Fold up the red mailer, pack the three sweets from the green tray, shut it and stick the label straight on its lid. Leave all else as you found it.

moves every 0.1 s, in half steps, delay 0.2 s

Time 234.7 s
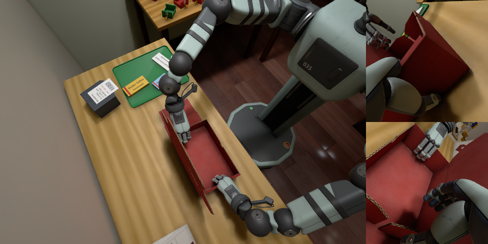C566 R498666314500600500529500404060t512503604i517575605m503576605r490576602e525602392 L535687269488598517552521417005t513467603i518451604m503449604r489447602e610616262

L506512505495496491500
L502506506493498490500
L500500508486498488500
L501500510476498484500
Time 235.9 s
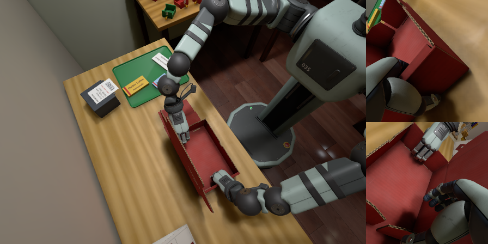C566 R497666314500600500529500404060t512503604i517575605m503576605r490576602e524601393 L535687270504599489554488417005t512468604i517451604m503450604r490448602e602600272

L508532500
hold
hold
hold
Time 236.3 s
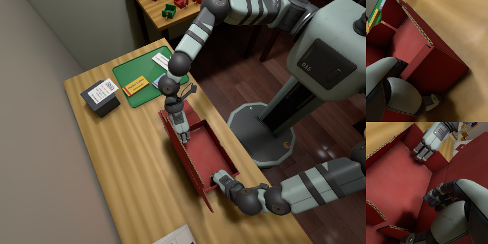C566 R498666314500600500529500404060t512503604i517575605m503576605r490576602e524601393 L535687270503599489554489417005t512469604i518452603m503450604r490448602e602601272

R515504481500502500500 L508522500503498497500t502485495r500501500
R529510464 L506510500506498498500t502486495i500503500
R536532460500504500500 L506500500506498500500t502487496
R534554467e499540475 L504492501507498502500
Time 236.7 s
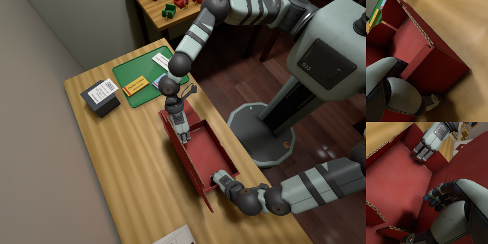C566 R499667311500600500529500404060t512503604i517575605m503576605r490576602e525602391 L535687270504599490555490417005t512469604i518452603m503450604r490449602e603601271

R524564482 L504490501515498508500t502489496r500502499
R511566495 L504492499525500515500i499505498
R506554500 L507496496530500516500
R504538501 L507498494530500516500
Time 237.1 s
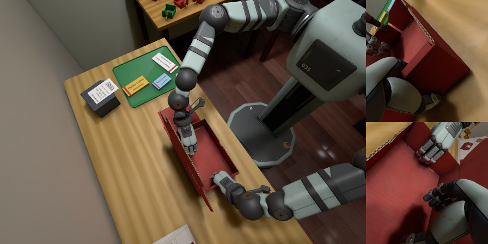C566 R505679305500600500527500404060t512503604i517575605m503576605r490576602e524610388 L535686270500600500556500417005t512468604i518451605m503448605r489447602e607604267

R504530501 L502498501530500518500t500490496i500506498r500501500
R503526503 L500498506528500517500
R502522506 L498498509521500515500i500505498
L500504506516500510500i500503499
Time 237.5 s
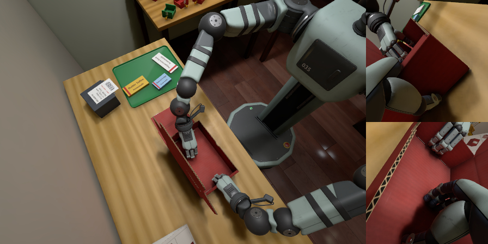C566 R505686304500600499527499404060t512502604i517575605m503574605r490576602e524613387 L535686270489597523554525420007t512470604i517451604m503450604r489449602e612616261

Ri500501500m501502501 L500508506510500505500t502484495r500499500
Rt500502500m501503501 L501514504
L504518505
Rt500502501 L504522505
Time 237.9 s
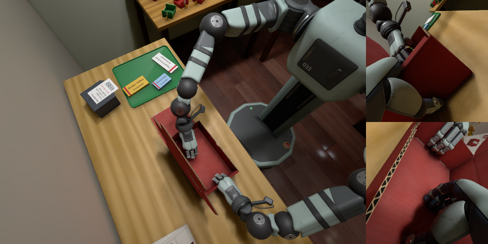C566 R505686304499600499527499404060t512502604i517575605m503574605r490576602e524613386 L534686271484594529553533422011t512474605i517451604m503450604r489449602e612621261

Ri500501500 L504528505
Rm500503501 L504532507
Ri500500501m500503501 L506536507
Ri500499500 L506540507
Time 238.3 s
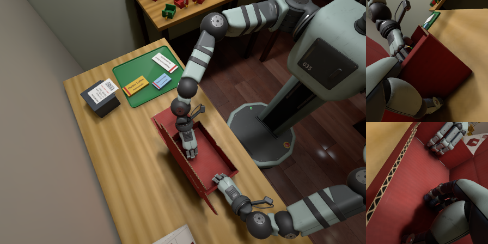C566 R505686305499600499527499404060t512503605i517576605m503575605r490576602e524613386 L534686271484594529553533422011t512474605i517451604m503450604r489448602e612621261

Rt501501500i500499500
Ri500501500m501501501 L506540507
Rt501506500i500498500m500498500
Rt501510500i500495500m500497500
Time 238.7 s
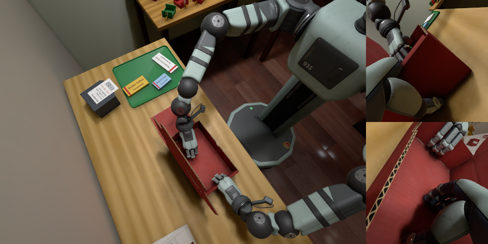C566 R505686305499600499527499404060t512503605i517575605m503576605r490576602e525613386 L534686271483595528553532421010t512473605i517451604m503450604r489448602e612622261

Rt501508500i500496500
Rt501506500m500498500
Rt501504500i501500500 Lt502480493i500506498m500501499r500501500
Rt501503500m501499500 L506534507506500498500t504469486i499513495m501505498r500503499
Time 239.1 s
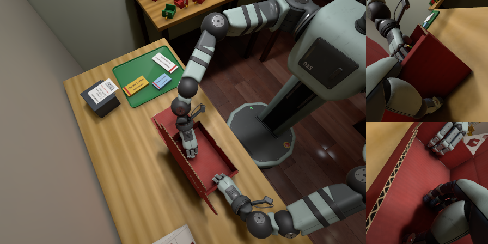C566 R505686305499600499527499404058t511504604i517573605m503576605r490576602e525614386 L534686271483595528553532421010t512473605i517451604m503450604r489448602e612621261

Rt501502500i500501500 L506528505501500498500t505463481i499516493m501507497r501504499
R501522504 L504522505501500498500t504467484i499512495m500505498
L504514505502500499500t503477490i500507497m500501499r500501500
Rt501502501i500502500 L501508504500500500500t501493498i501502499m499500500r499499500
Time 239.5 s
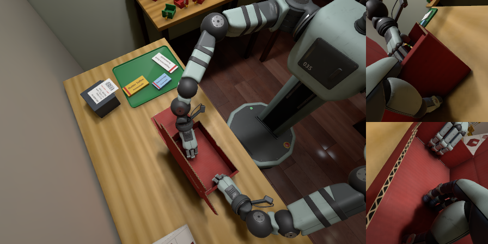C566 R505686305499600499527499404059t512503604i518573605m503575605r490576602e524614386 L535686271486596524554528421005t512471604i516454603m504453603r490451601e611618261

L501504504498498499500t500501500i501501500m500501500
L499498504498498499500t500501500i501500500m501500500r500499500
Rt500502500 L499492502496498499500i500501500m501501500e501484498
L495488497491498497500e499478502
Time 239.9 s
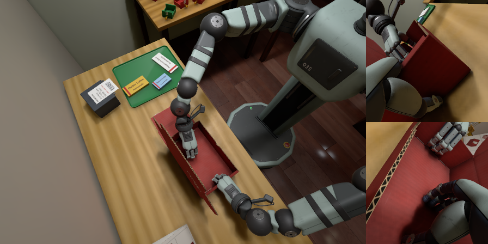C566 R505686304500600499527499404059t512502604i518572605m504575605r490576602e524613386 L535686271487597521555524420008t512473604i517453604m503452603r489450601e611614261

L492486494488500493500t500501500i500499500m500498500r500497500
L485490492484500490500t500504499i500496499m499495499r500495500
L482496489482498489500t500501500i500500499m499499499r500499500
L488498493487500491500t500499500
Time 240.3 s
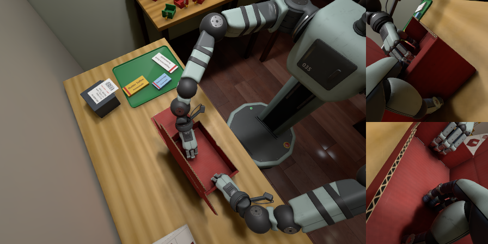C566 R505686304500600499527499404059t512502604i518573605m504575605r490576602e524613386 L533684269492599512556515419012t512474604i517450604m504449604r490447601e609610264

Lt500499501i501495502m500496502r500500501
L499500496500500500500t500499500i501496501m500496502r500502501
L499498498502500501500t501492498i500501500m500499501r500502501
Lt502479492i500511496m500506498r500503499
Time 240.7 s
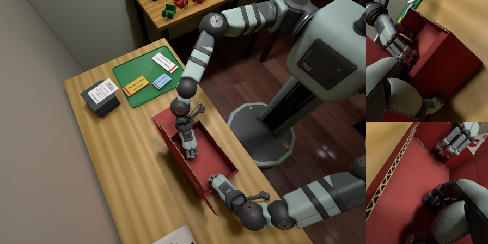C566 R505686305500600499527499404059t512503604i518573605m504575605r490576602e524613386 L531683268495600506557508418016t512474604i518446605m503446605r489447602e607609266

Lt503476490i499513496m500508498r500504498
L500498500502500501500t504469483i499517493m501509496r501506498
R502518506t500507500i499500500m500496500r500492500 Lt505470482i499516493m501507497
R501500502502494499500t501520499i499493500m500493500 Lt505469482i500518492m501508496
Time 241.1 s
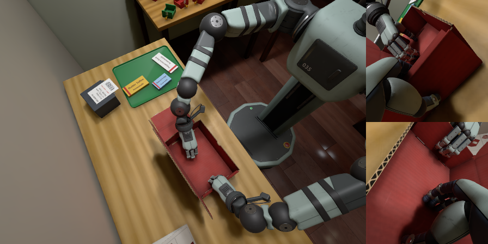C566 R505686304500600499527499404059t512502604i518572605m504575605r490576602e524613387 L531683268495600508557509418004t513467603i517451604m503450604r490449601e607609265

R501476498502486499500t502535495i499484499m500488499
R509444489500480500500t504542488i500476496m500485498r500496500 Lt505470482m500509496r500505498
R523420480498478499500t503532488i500479495m500486498r500497500
R545430476495480497500t499481504i501508501m500502501 L507502504
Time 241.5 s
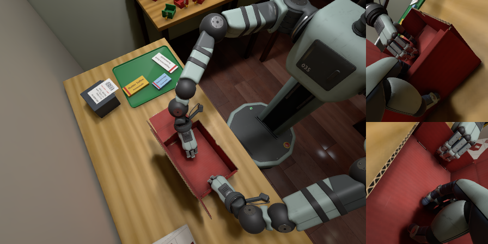C566 R505681303500600500536500407016t514532600i517558604m504564604r490568602e525610384 L530683268495600508557510418003t513466603i516451604m504450604r490450602e607609265

R537464483
R515492495 L502502501
R502500501t499487502
hold
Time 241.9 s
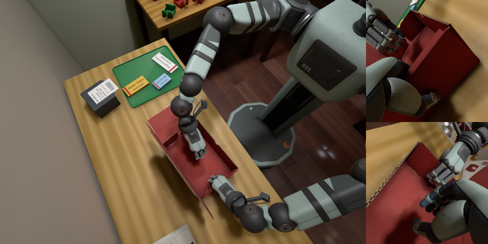C566 R511671299501600498544497410034t513517604i518564605m504565605r490566602e527605382 L531683268494599508557510418003t513466602i515450604m503450604r490450602e607609265

L502498501
hold
hold
hold
hold
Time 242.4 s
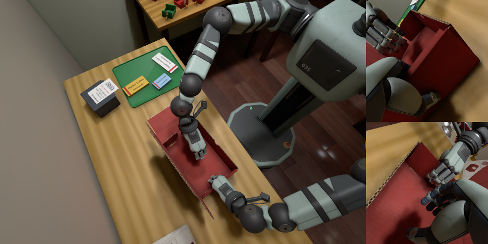C566 R511671299502600498544497410040t513513605i518566605m504565605r490566602e527605382 L531683268495600508557510418003t513466602i515451604m503450604r490450602e607609265

R518488499498496501500 L504502505t504471483i501519491
R537478491496492499500 L504506507
R558470478493488498500 L504510507
R569468471493488496500 L504514507498500499500
R567474467493490496500 L505514509
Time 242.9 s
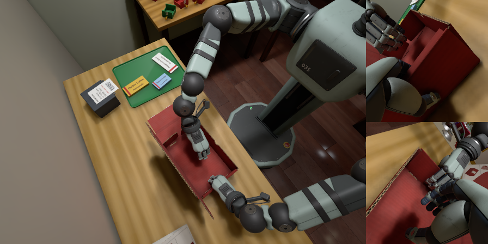C566 R516668298502600496547495412040t513513605i518566605m504565605r490566602e527603383 L531683268494599508557510418003t513466603i518451604m503450604r490450601e607609265

R557484468495492497500
R543494470497494497500 L504514507
R535500471
R529504472
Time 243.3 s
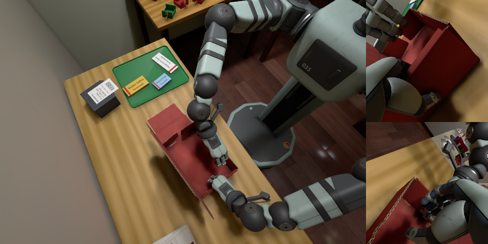C566 R530664290505600492554490416040t513513605i518566605m504565605r490566602e529602379 L531684268494600507557509418003t513466603i518451604m503450603r490450601e607608265

R527506473
R525508474
R522506477
R513502488
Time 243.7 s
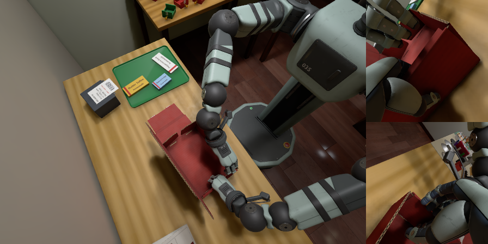C566 R536665283506599491554490417040t513513605i518566605m504565605r490566602e531603373 L531684268494600507557509418003t513466603i518451604m503450603r490450601e607608265

hold
R501500502
hold
hold
hold
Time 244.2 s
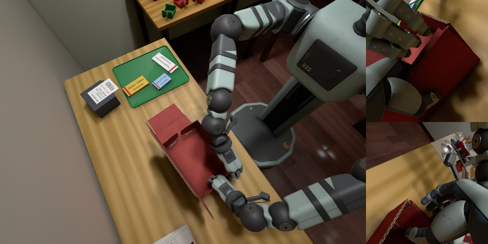C566 R539665281506599491554490417040t513513605i518566605m504565605r490566602e532603371 L531684268494600507557509418003t513466603i518451604m503450603r490450601e607608265

R501498504
R502496508
R502494508
R502496506
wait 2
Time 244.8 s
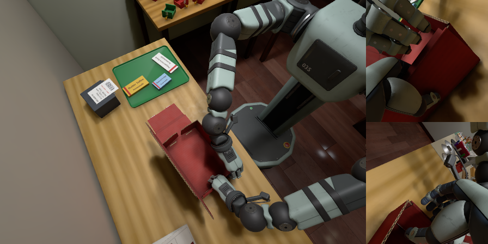C566 R539665282506599491554490417040t513513605i518566605m504565605r490566602e532603372 L531684268494600507557509418003t513466603i518451604m503450603r490450601e607608265

R499500502
R495504506 L504516507t503475486i499516493
R493510511 L504518507t502478489i499514494m500507497r500503499
R495512510e496516501 Lt501480490i498512495
R497514505 Lt501481491i497511496m500506498
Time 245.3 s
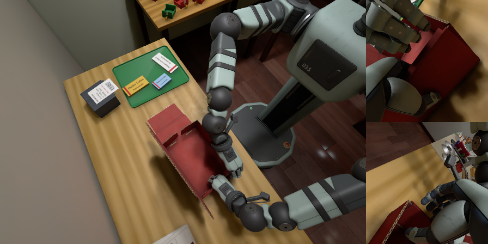C566 R539665282506599491554490417040t513513605i518566605m504565605r490566602e531603373 L531684268493600507557509418003t513467603i520451604m503451603r490450601e607609265

R501514502 Lt501482492m501505498
R502512501 Lt501483493i499510496
R503514503
R501516504 Lt501483493m500505498r501502499
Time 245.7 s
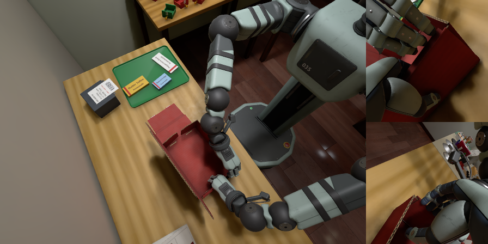C566 R538668283506599491554489417040t513513605i518565605m504565605r490566602e530605373 L531684268494600507557509418004t513467603i518451604m503451603r489450601e607609265

R501518504i500501501 Lt501483493
hold
Lt501484493i500509497r500501500
Ri500502501
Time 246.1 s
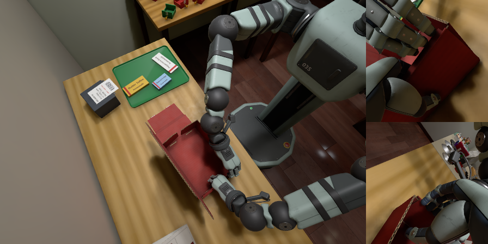C566 R538668283506599490554488417040t513513605i518565605m504565605r490566602e530606374 L531684268494600507557509418004t513467603i517451604m504451603r490450601e607609265

hold
hold
hold
Ri500503500
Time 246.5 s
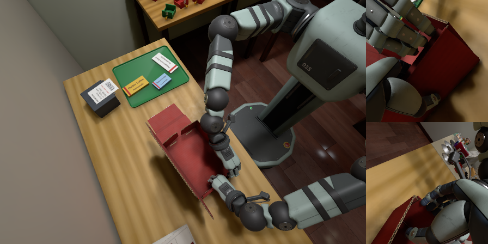C566 R538668283506599489554488417039t513513605i518564605m504565605r490566602e530606374 L531684268494600507557509418004t513467603i518451604m503451603r490450602e607609265

hold
R502518501
R502522501
R501526504 Lt502485494r500503499
R501530504i500504501
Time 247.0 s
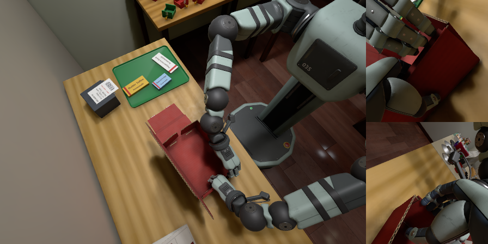C566 R538668283506599489554488417039t513513605i518564605m504565605r490566602e530606374 L531684268494600507557509418004t513467603i518451604m503451603r490450602e607609265

R501532504
R501534504i500504501m499501501
R501536504i500505501
L504516507
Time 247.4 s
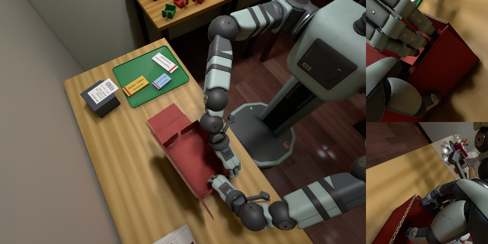C566 R538669283507599488554486417039t513513605i518565605m504565605r490566602e530607374 L531684268494600506557509418004t513467603i518451604m503450604r489450602e607609265

hold
Ri499503502
hold
R501534504i499501502m501500500
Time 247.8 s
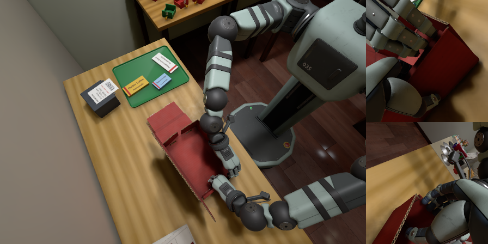C566 R538669283507599488554486417041t513513605i518567605m503566606r490566602e530607374 L531684268494600506557509419004t512468603i518451604m503451604r489451601e607609265

Ri499498501
R500522506i499493501
R497498511i499487501 Lt502481493i500506498m500502499
R493476519t500493500i499491501m500506500r500507500
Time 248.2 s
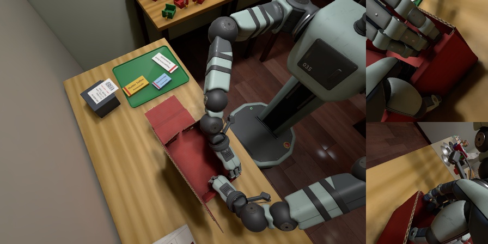C566 R539670282507599488554486417047t513513605i518579606m504566606r490566602e530607374 L532684267494600506557509419004t512470603i518453604m504453603r490452601e607609265

R488458529503506503500t500490500i500499500m500510500r500510500
R479452542498512499500i500507499 L506512507501502498500t502485494i499509496m500505497
R462468562493520496500i501506499 L511512507501504498500
R450482576490528495500i501504499e468510602 L511510509501504498500
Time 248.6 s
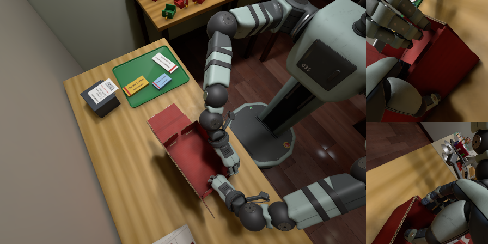C566 R537663287506599490552488415053t513506605i517570607m504573606r490573603e528602381 L531684268494600507557509418004t513467603i518451605m503450604r489450602e607609265

R451488580491532492500e474522602 L513508509501506498500
R457492573493532492500 L517506509503506497500
R463496565497532489500 L519504509504506499500
R470498559498534486500 L519502507502506499500t502486495i500511496m501506498
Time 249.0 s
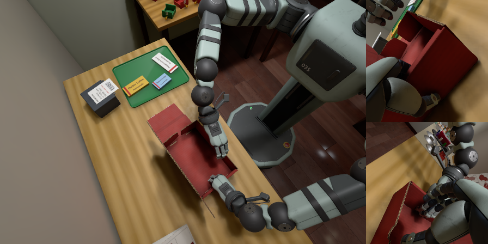C566 R526660302508598482532480407060t513503605i518575606m504576606r490576602e522605404 L532684268495600508554509416004t512467603i517450604m503450603r489450602e607609265

R473500556500534485500 L516502504502506499500
R474502554500532487500 L511500503502506499500
R474502552500532487500
R474502552500532485500
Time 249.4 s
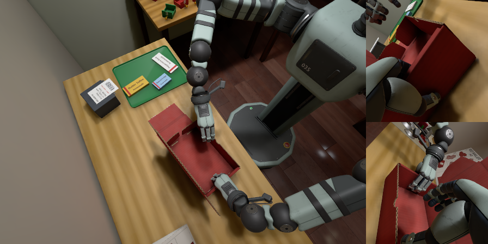C566 R519659315512597477505476403060t513503605i518576606m504576606r490576602e523607419 L534684269495599509551510415004t514466603i518449605m504450604r489451601e608609265

R474502552500532485500
R474502552500532485500 Lt500487495i499513495m500506497
R476502551500532485500
R476502551500534487500
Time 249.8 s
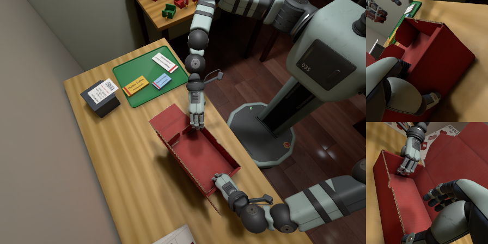C566 R513660326517595473479477405060t513503605i518576606m504576606r490576602e526609432 L534684269496599510550511414004t514466603i518449605m504450604r490451601e608609265

R476502551500534487500
R476502553500532485500
R474504554500532485500
R474508554497530484500
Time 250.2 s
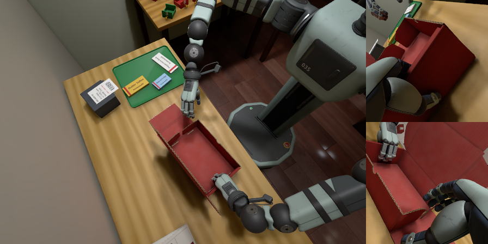C566 R508661338519593468453480414060t513503605i518576606m504576606r490576602e530611442 L534684269496599510550511414004t514467603i518449605m503450604r490451601e608609265

R477512555497530482500
R477518557496530480500
R477526557494528479500
R480532558491526478500 L504502501502500501500
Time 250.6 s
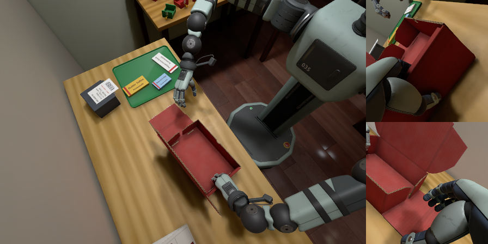C566 R502663349523589461432486428060t513503605i518576606m504576606r490576602e536614451 L534684269496599510550511414004t514467603i518450605m503451604r490451601e608609265

R480534558491524478500 L506502500507500502500t499487494
R481540556491522478500 L506502500510500505500
R483548549490520480500 L506502498512500507500
R490552536493516485500 L506502498512500507500
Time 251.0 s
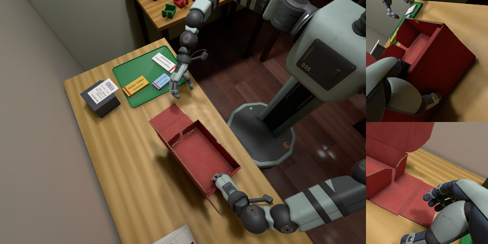C566 R497670362529582450418495443060t513503605i518576606m504576606r490576602e542617458 L535684270495599513550514415004t514467603i518450605m503451604r490451601e609611263

R498546515 L506502498512500505500
R502532501499502498500 L506502498512500505500
R503514497 L506502498512500507500
R504502499 L504502499510500505500
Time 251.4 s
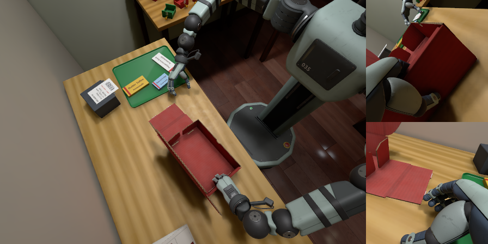C566 R495680368532577444413500450060t513503605i518576606m504576606r490576602e543619459 L535684270491597521550523416004t513467602i518449605m503451604r490451601e611616262

Lt499488496m500506497
hold
hold
hold
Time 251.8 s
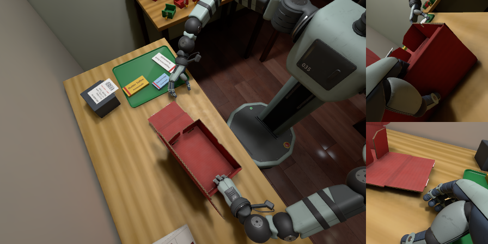C566 R495681368532576444413500451060t513503605i518576606m504576606r490576602e543619459 L535684269488596526549528418004t513467603i518450605m503451604r490451601e611619261

hold
R503498495
hold
hold
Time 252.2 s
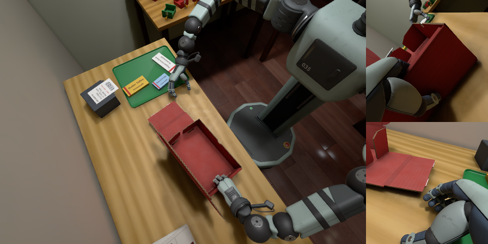C566 R495681368532577444413500451060t513503605i518576606m504576606r490576602e543619459 L535684269488596526549528418004t513467603i518450605m503451604r490451601e611619261

hold
L509502502505502503500t499483493i499515493m501507496
L514502504508504506500t501474486i498520490m501510494r501503499
L516504506510504505500i498521489
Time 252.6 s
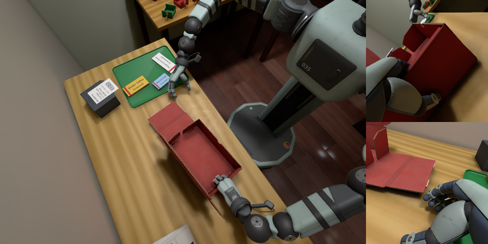C566 R495681367532577444413500451060t513503605i518576606m504576606r490576602e542619459 L535684269488595527548530418004t513467603i518450605m503451603r490451601e612620261

L517502507509504503500t502473485i498522489m501511494
L517502507509504503500t501473486
L517502507509504503500
L512502505507504502500
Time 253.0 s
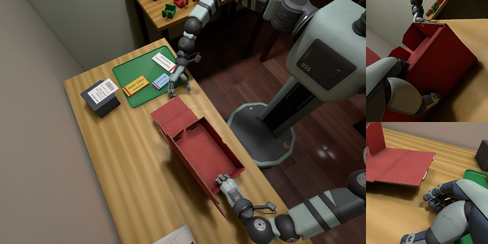C566 R495681367532577444413500451060t513503605i518576606m504576606r490576602e543619459 L537684270486593534545536418003t513466603i517450604m504451603r490452601e614622259

hold
L505502503
hold
R501498498
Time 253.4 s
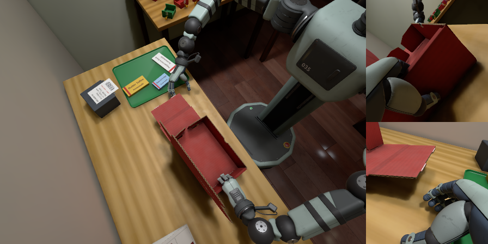C566 R495681367532577444413500451060t513503605i518576606m504576606r490576602e543619459 L538684271485592536543539419003t513466603i516450605m504451603r490452601e614624259

R491498484500492500500
R483500470500486500500
R492500461501490502500e472506462
R510498457501494502500
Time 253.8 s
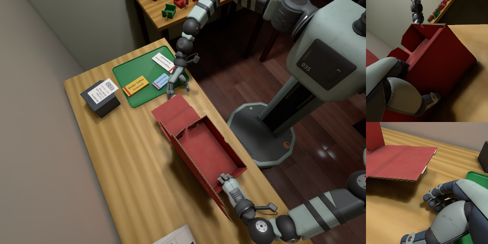C566 R493681364535576446416500446060t513503605i518576606m504576606r490576602e539619455 L538684271485592536543539419003t513466603i516450605m504451603r490452601e614624259

R515496468498496501500
R512490478497496503500 L503502503500498500500
R509490489497496505500 L502502506490494495500
R507488494497496505500 L502502508478490488500
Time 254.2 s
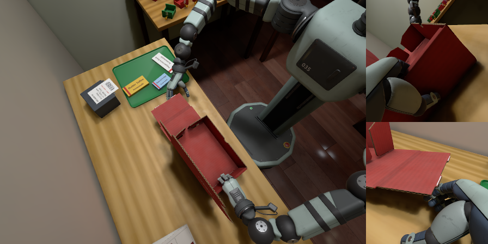C566 R495681357536577447418499443060t513503605i518576606m504576606r490576602e536620451 L538684271485592536544539419003t513466603i516450605m504451603r490452601e614623259

R503492497499496502500 L500502508471488486500
L500504508471486486500
L500506506470486484500
L501508504470490482500t503471484
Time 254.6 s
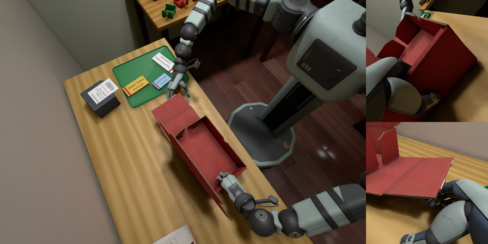C566 R495679356536577447419496441060t513503605i518576605m504576606r490576602e536620451 L538684272492598517553519418003t512467603i516451604m504452603r490452601e612608261

L501512504470494482500
L501516504470498484500
L502516501480498489500
Lt504469482i500517491m500509496r500501500
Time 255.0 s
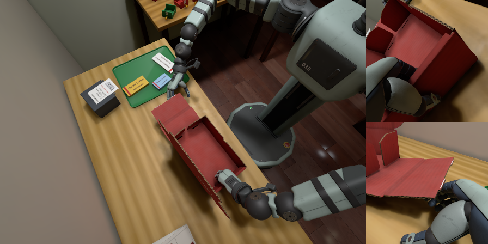C566 R495679356536577447419496441060t513503605i518576605m504576606r490576602e536620451 L538684272503600494558494419003t512469604i517453603m504452602r490452601e606596269

hold
hold
L505516496491498492500
L506518498484498488500
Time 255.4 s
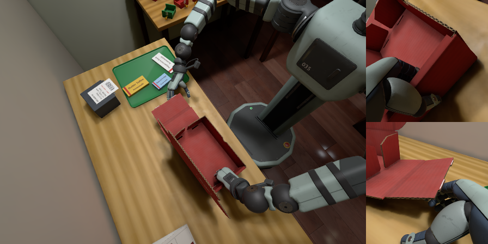C566 R495679356536577447419496441060t513503605i518576605m504576606r490576602e536620451 L538684272504600491558490419003t512469604i518454603m504453602r490453601e605595271

L504518499481498487500t504468482i499516493m500508497
Ri500499500 L505518496481498487500
L507518496487498491500t506465479i499515493m500506498r500503499
hold
